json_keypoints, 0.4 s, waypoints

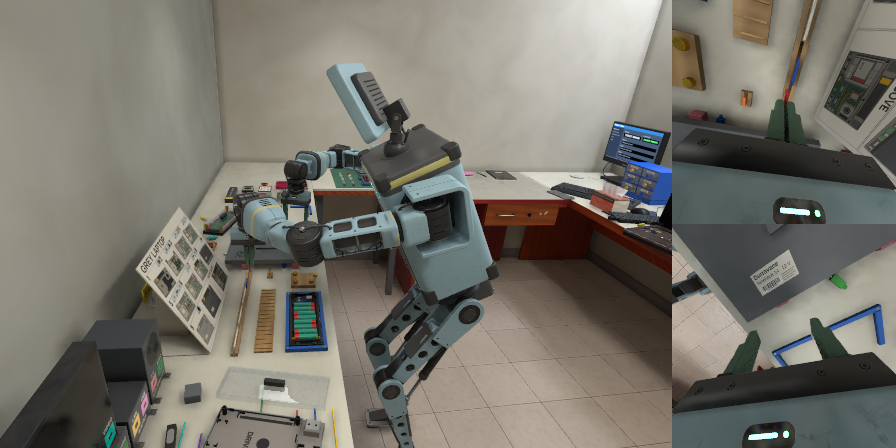R 412 -308 907, 0 1 -100, 96 -27 0, 71. L 568 -20 874, 1 1 -100, 100 1 1, 3. Base. Camera 418 1198 1530, -10 -92 -39, -99 10 4
{"right": {"points": [411.9, -308.6, 1026.8, 368.5, -295.6, 906.8, 455.8, -320.1, 906.9]}, "left": {"points": [567.3, -21.2, 994.2, 579.4, -19.9, 874.3, 556.9, -20.1, 874.2]}, "base": [0.0, 0.0, 0.000]}

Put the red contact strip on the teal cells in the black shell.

{"right": {"points": [411.8, -308.1, 1026.9, 368.5, -295.2, 906.9, 455.7, -319.7, 907.0]}, "left": {"points": [506.5, 112.3, 1006.5, 516.4, 113.4, 886.5, 496.3, 113.2, 886.5]}}
